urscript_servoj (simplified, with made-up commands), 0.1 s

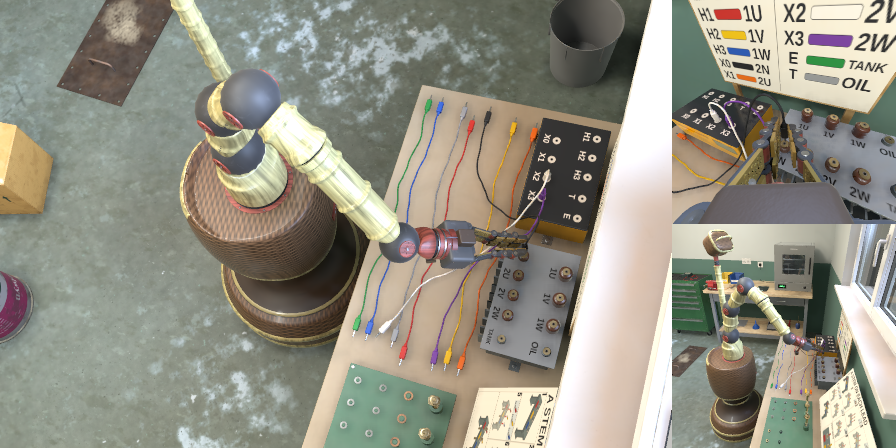R joints 33 10 18 110 102 38 -131, 675 -221 167, 84 17 -51, 20 -98 0, 12. Torso joints 34. Camera 609 -799 1788, -19 35 -92, 98 9 -17
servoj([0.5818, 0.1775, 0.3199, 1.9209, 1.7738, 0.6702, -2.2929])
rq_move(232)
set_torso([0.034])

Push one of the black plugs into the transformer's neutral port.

servoj([0.5847, 0.1807, 0.3226, 1.9190, 1.7789, 0.6792, -2.2947])
rq_move(255)
